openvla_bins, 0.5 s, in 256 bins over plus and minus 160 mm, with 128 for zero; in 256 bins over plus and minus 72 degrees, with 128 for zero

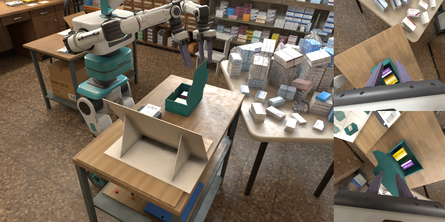R 109 -238 1266, 31 86 40, -23 -34 91, 46. L 224 -290 1421, 15 89 44, 65 25 -72, 45. Base. Camera 811, 3 -81 -58

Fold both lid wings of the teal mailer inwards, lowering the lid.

123 152 79 114 69 106 86 130 145 112 124 102 106 90 128 128 128
